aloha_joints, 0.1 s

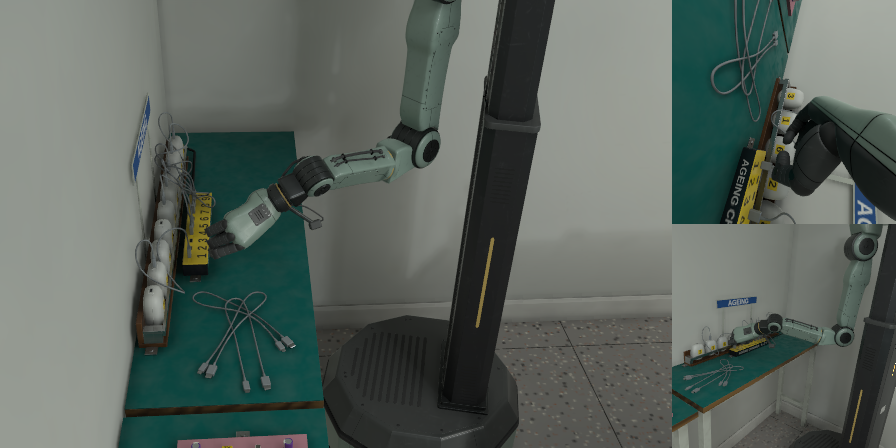R joints -54 -4 107 -30 -49 -29, 484 360 91, 76 -21 -62, 28 96 2, 5, tips 22 39 128, 24 74 130, 8 52 89, -13 49 80. Torso joints 695. Base. Camera 44 1732 1114, 11 -82 -56, -99 -15 4
[-0.943, -0.061, 1.872, -0.532, -0.863, -0.514, 0.04, 0.022, 0.039, 0.128, 0.024, 0.074, 0.130, 0.008, 0.052, 0.089, -0.013, 0.049, 0.080, 0.695, 0.000, 0.000, 0.000]

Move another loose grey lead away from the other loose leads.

[-0.938, -0.038, 1.929, -0.348, -1.029, -0.476, 0.07, 0.022, 0.037, 0.128, 0.024, 0.076, 0.130, 0.008, 0.052, 0.089, -0.013, 0.049, 0.080, 0.695, 0.000, 0.000, 0.000]
